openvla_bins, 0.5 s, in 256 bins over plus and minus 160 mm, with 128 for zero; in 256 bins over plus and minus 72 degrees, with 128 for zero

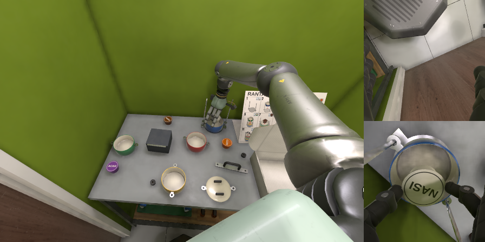R 206 -29 892, -3 71 70, -62 54 -57, 53, tips 0 -37 145, 23 86 142, 0 34 147, -23 84 143. L -225 589 519, 9 82 56, -52 52 -68, 126, tips 0 76 145, 23 -74 147, 0 -74 147, -23 -74 147. Base. Head -24 46. Camera 1537, 0 -70 -72

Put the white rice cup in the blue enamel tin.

128 148 150 128 128 128 78 128 128 128 128 128 128 128 128 128 128 128 128 128 128 128 128 128 128 255 128 128 128 128 128 128 128 128 128 128 128 128 128 128 128 128 128
